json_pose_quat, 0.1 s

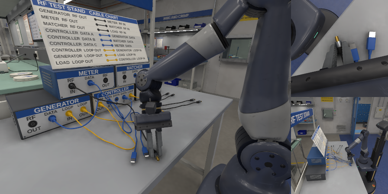R 299 134 15, -36 24 -90, 55 83 0, 15. Base. Camera 87 426 319, 63 -71 -33, -74 -67 2
{"arm": {"position": [0.299, 0.134, 0.015], "rotation": [0.211, -0.281, -0.934, -0.062], "gripper": 0.015}, "base": [0.000, 0.000, 0.000]}

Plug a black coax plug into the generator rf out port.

{"arm": {"position": [0.300, 0.136, 0.034], "rotation": [0.210, -0.286, -0.933, -0.063], "gripper": 0.007}}
